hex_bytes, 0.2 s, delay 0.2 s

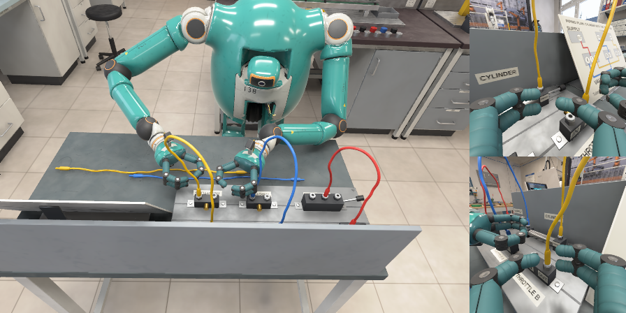R -86 602 496, 65 14 -74, -74 -6 -67, 21, tips 0 -20 130, 12 19 131, -12 18 131. L 9 595 461, -55 13 -83, -82 9 56, 19, tips 0 19 129, 12 -18 131, -12 -16 130. Base. Camera 704, 3 71 70, 100 -5 0

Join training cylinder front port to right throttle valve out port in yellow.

8168277838AA75F7DFD4F8008008008008008008008008007D88886326D0759837D6D8008008008008008008007F1807800800800
